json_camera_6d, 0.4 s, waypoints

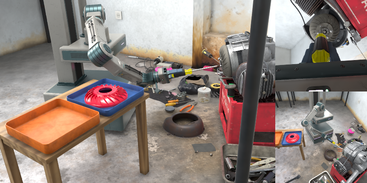R 241 -106 1624, 96 -18 -21, 27 43 86, 31. Base. Camera 952, -6 -91 -42
{"arm": {"position": [0.241, -0.106, 1.624], "rotation": [0.061, 0.883, -0.465, 0.273, 0.434, 0.859], "gripper": 0.031}, "base": [0.000, 0.000, 0.000]}

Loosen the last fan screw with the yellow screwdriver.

{"arm": {"position": [0.242, -0.104, 1.620], "rotation": [0.053, 0.882, -0.469, 0.270, 0.439, 0.857], "gripper": 0.021}, "base": [0.000, 0.000, 0.000]}
